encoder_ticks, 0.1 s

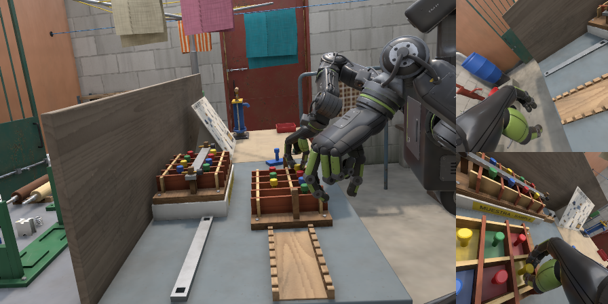R joints 117 30 -113 128 71 -91 125, 414 -124 89, 2 -2 -100, 88 -47 2, 15, tips 15 30 124, 24 61 125, 6 59 125, -10 43 56, -22 42 51. L joints 129 104 -86 129 83 -102 41, 298 448 213, 0 -1 -100, -93 -36 1, 33, tips 15 -23 125, 23 -71 126, 7 -71 125, -10 -40 66, -22 -39 59. Torso joints 281. Base. Camera 304 1047 436, 27 -93 -24, -96 -26 -9
3377,2394,765,3508,2855,1018,3466,15,15,30,124,24,61,125,6,59,125,-10,43,56,-22,42,51,3516,3230,1073,3519,2997,888,2514,33,15,-23,125,23,-71,126,7,-71,125,-10,-40,66,-22,-39,59,281,0,0,2048

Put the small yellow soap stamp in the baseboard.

3372,2393,762,3508,2847,1019,3469,0,15,41,121,23,58,124,6,53,123,-11,43,56,-21,41,52,3516,3230,1073,3519,2997,888,2514,34,15,-22,125,24,-71,126,7,-71,125,-10,-40,66,-21,-40,58,281,0,0,2048
